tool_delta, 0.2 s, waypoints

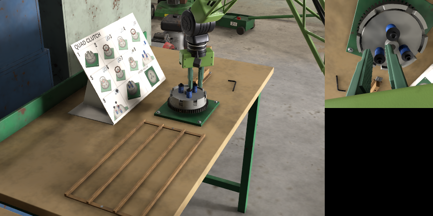R 120 676 1418, 0 100 0, -98 0 -21, 24. Base. Camera 765, 0 47 88, 100 -1 0

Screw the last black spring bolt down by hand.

R487494500500500500500 B500500500
